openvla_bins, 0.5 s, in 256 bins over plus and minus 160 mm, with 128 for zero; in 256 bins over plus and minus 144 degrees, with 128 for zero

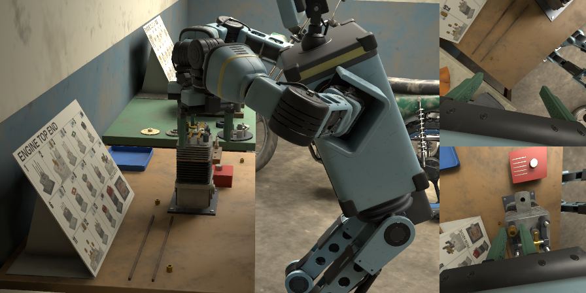R -101 -76 1814, -3 95 32, 100 3 0, 25. L -35 -18 1434, -3 95 32, 88 -12 45, 110. Base. Camera 760, 3 -95 -32

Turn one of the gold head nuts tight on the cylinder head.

128 128 128 130 75 110 58 128 128 128 128 128 128 255 128 128 128
